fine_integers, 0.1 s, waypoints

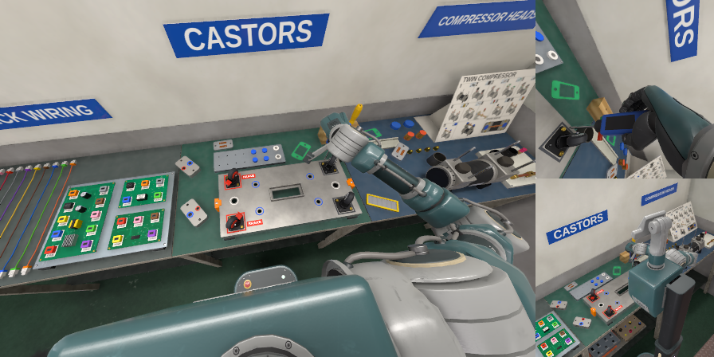R 530 -317 240, 27 -51 -82, 96 16 22, 33, tips -3 20 122, 22 65 124, 4 71 125, -11 78 121, -26 83 109. Base. Head -10 60. Camera 128 -7 717, 49 -9 -87, -17 -98 0
52982,-31663,24013,17078,18927,-2759,3304,-327,2000,12171,2201,6459,12356,436,7149,12511,-1124,7789,12137,-2617,8307,10882,0,0,0,-1751,10459

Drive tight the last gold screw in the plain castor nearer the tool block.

53054,-31665,22613,16981,18988,-2780,1871,586,6240,10607,2079,4855,11726,433,5892,12154,-1203,7300,12028,-2695,7808,10959,-5,31,-1,-1732,10445
